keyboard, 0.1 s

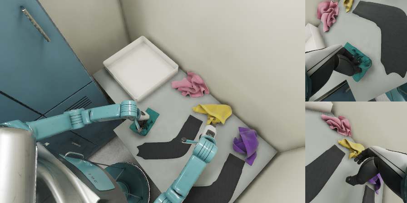R 191 841 201, 0 100 0, 58 0 82, 60, tips 15 9 124, 21 84 125, 4 84 125. L -131 882 270, -32 89 -32, -64 -46 -62, 2, tips 14 -37 125, 22 -50 126, 5 -58 123. Base. Camera 1744, -6 90 43, 100 7 0

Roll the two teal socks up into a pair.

R> x1 L> d3 w3 k2 q1 j2 x2
